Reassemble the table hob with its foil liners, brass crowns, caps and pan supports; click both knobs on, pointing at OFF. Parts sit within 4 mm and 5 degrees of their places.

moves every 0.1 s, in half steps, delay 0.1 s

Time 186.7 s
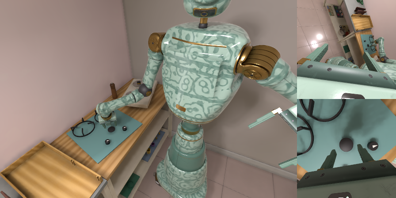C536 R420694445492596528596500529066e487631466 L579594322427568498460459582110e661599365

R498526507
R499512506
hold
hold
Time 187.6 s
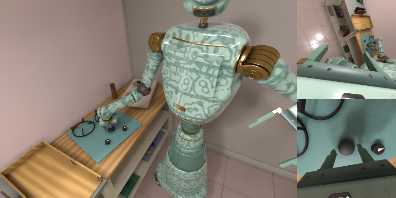C536 R420700447491596527596500529066e485630468 L580594323427568498460459582110e661599365

R499516506
R500510503
hold
hold
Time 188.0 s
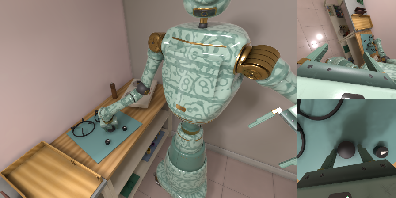C536 R420703448491596527596500529066e484630469 L580594323427568498460459582110e661599365

R500498500500500500460
R500498500500500500460
R500500500500500500460
R500500500500500500490
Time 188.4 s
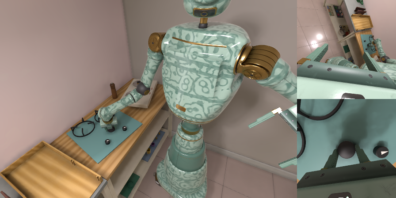C536 R420703448491596527596500529053e484630468 L580594323427568498460459582110e661599365

R500500500500500500490
R500500500500500500490
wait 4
R500488500
R500470500
R500446500
R503426503
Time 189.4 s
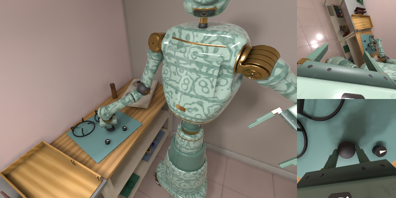C536 R419701448491596527596500529053e484630469 L579594323427568498460459582110e661599365

R509418521500498500500
R517424543502494499500
R529448569502492499500
R536476590502490499500
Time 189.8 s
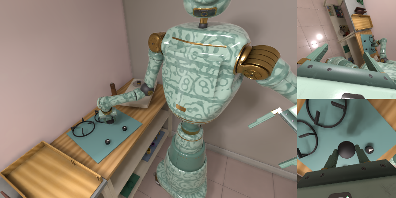C536 R421684452491596527595501531053e491632470 L579594322427568498460459582110e661599365

R539492600502490499500
R539498600502490499500
R540498599500488500500
R540498599500488500500
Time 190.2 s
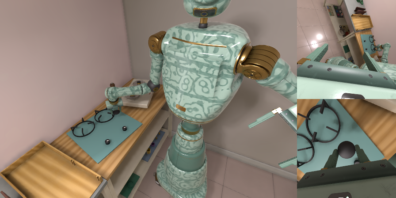C536 R430680472489596526592500538053e502633486 L580594323427568498460459582110e661599365

R542498601500490500500
R540500599502490499500
R540500599502488499500
R540498599500488500500
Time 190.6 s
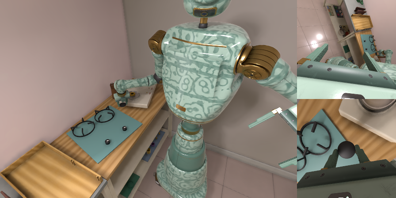C536 R439680494487596525589500546053e514627505 L580594323427568498460459582110e661599365

R542498598500490500500e554452562
R540498599500490500500e552452553
R539498595502490499500e548450549
R537500589502490499500e542452541
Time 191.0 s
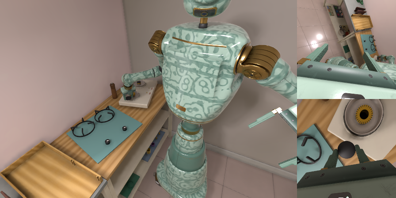C536 R448680516485596524584500554053e525616520 L580594323427568498460459582110e661599365

R531502578500492500500e534460529
R525504562
R518504540501498502500
R509504524
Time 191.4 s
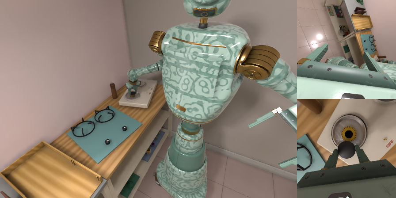C536 R455681533484596523581499558053e532608526 L580594323427568498460459582110e661599365

R505502512
hold
hold
hold
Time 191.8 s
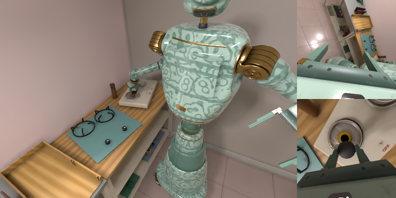C536 R456681536484596523581499559053e534606527 L580594323427568498460459582110e661599365

hold
R492502509
R484506521
R476512530
R476518533
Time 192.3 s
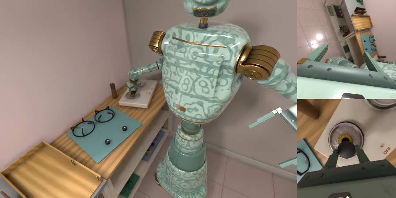C536 R454683539484596523581499559053e532606528 L580594323427568498460459582110e661599365

R484520521
R495520507
R500518500
R500514500
